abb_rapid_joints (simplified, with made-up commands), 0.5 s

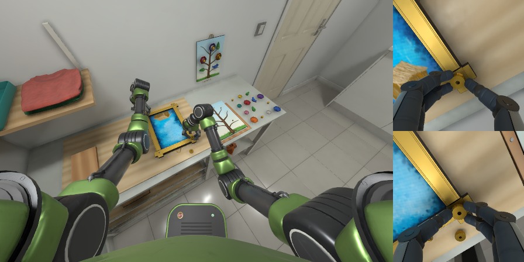R joints -23 21 98 34 -100 126, 537 29 855, 0 -5 -100, -3 -100 5, 17, tips 0 -18 145, 12 16 146, -12 16 146. L joints 8 47 54 -35 -87 -113, 731 365 854, -2 -5 -100, 21 98 -5, 17, tips 0 18 145, 12 -17 146, -12 -16 146. Torso joints 543. Base. Head 0 55. Camera 108 2 1538, 57 0 -82, 0 -100 0
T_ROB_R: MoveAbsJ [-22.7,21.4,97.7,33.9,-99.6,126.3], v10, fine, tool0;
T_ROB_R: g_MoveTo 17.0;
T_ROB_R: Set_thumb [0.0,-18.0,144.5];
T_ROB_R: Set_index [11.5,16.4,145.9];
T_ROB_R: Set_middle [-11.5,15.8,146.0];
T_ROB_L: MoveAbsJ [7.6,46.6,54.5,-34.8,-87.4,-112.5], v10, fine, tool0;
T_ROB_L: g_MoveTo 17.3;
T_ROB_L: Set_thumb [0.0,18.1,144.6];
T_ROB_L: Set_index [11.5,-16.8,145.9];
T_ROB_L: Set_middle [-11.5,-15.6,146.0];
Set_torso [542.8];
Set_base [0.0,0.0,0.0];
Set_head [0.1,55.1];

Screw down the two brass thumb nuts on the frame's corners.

T_ROB_R: MoveAbsJ [-26.2,17.4,103.7,12.8,-85.3,162.1], v200, fine, tool0;
T_ROB_R: g_MoveTo 19.6;
T_ROB_R: Set_thumb [0.0,-19.7,144.4];
T_ROB_R: Set_index [11.5,18.2,146.1];
T_ROB_R: Set_middle [-11.5,17.9,146.3];
T_ROB_L: MoveAbsJ [10.0,40.0,66.6,-17.0,-72.7,-152.9], v150, fine, tool0;
T_ROB_L: g_MoveTo 19.5;
T_ROB_L: Set_thumb [0.0,19.9,144.8];
T_ROB_L: Set_index [11.5,-18.4,146.0];
T_ROB_L: Set_middle [-11.5,-17.2,146.2];
Set_head [0.1,55.0];
